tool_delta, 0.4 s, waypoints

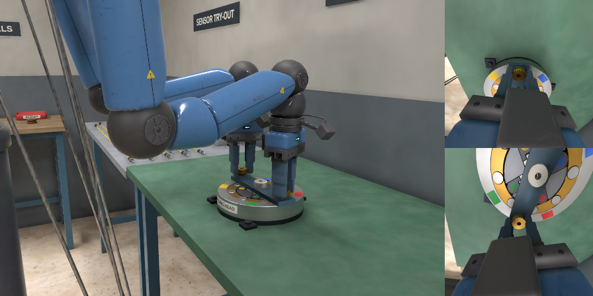R 127 254 724, 0 100 0, 55 0 83, 29. L 49 255 878, 0 100 0, 95 0 32, 29. Base. Camera 1188, 0 23 97, 100 0 0

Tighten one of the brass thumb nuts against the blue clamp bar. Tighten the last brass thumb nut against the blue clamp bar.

R501500500500500611471 L501501500500500611471 B500500500
